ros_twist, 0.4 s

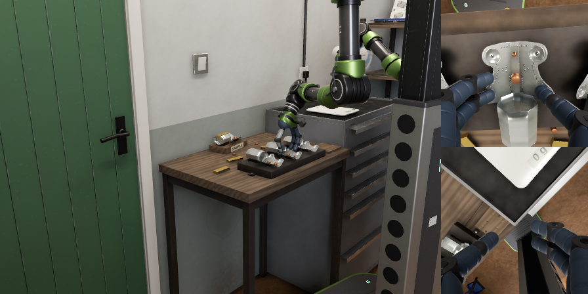R 408 -197 285, 0 0 -100, -52 -85 0, 39, tips 0 -29 145, 12 28 146, -12 28 146. L 339 209 66, 1 0 -100, -5 100 0, 49, tips 0 34 146, 12 -34 147, -12 -31 147. Base. Camera -891 1354 558, 80 -53 -28, -56 -83 -2

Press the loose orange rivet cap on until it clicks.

right_twist: {linear: {x: 0.001, y: 0.000, z: 0.000}, angular: {x: 0.00, y: 0.00, z: 0.00}}
right_gripper: {position: 0.039}
right_thumb: {thumb_x: 0.000, thumb_y: 0.000, thumb_z: 0.000}
right_index: {index_x: 0.000, index_y: 0.000, index_z: 0.000}
right_middle: {middle_x: 0.000, middle_y: 0.000, middle_z: 0.000}
left_twist: {linear: {x: 0.001, y: 0.001, z: 0.015}, angular: {x: 0.00, y: 0.00, z: 0.00}}
left_gripper: {position: 0.002}
left_thumb: {thumb_x: 0.000, thumb_y: -0.052, thumb_z: -0.016}
left_index: {index_x: 0.000, index_y: 0.040, index_z: -0.010}
left_middle: {middle_x: 0.000, middle_y: 0.046, middle_z: -0.010}
cmd_vel: {linear: {x: 0.000, y: 0.000}, angular: {z: 0.000}}
